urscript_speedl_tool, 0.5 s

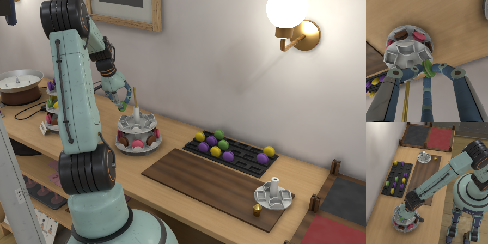R -246 624 1303, 18 95 27, -7 -26 96, 22, tips 0 -18 147, 17 10 147, -16 10 146. Base. Camera 1656, -1 48 88, 100 1 0

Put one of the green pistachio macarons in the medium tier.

speedl(in_tool([-0.006, 0.003, 0.006, -0.02, 0.01, -0.01]), a=5)
rq_move(241)
set_thumb([0.000, 0.000, 0.000])
set_index([0.000, 0.000, 0.000])
set_middle([0.000, 0.000, 0.000])
set_base([0.000, 0.000, 0.000])
